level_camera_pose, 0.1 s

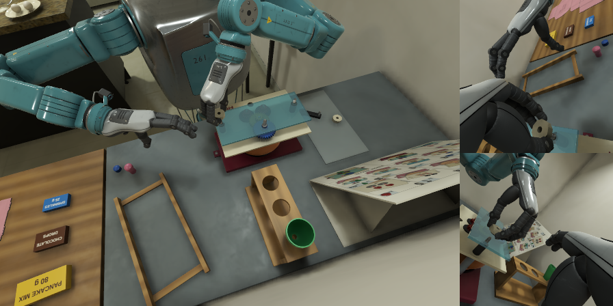R -172 402 268, 49 87 -8, 85 -50 -14, 96, tips 15 -36 107, 21 130 107, 4 131 108. L -62 409 351, 0 100 0, 48 0 88, 21, tips 14 -27 124, 24 -62 125, 6 -63 125. Base. Camera 603, -7 87 49, 100 8 0
R457600317549587492585450486096t500500500i500500500m500500500 L484602338500600500548500588021t500500500i500500500m500500500 B500500500

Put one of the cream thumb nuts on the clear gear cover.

Ri500501500 L485603338500600500548500588006t501481495i499509497m500509496
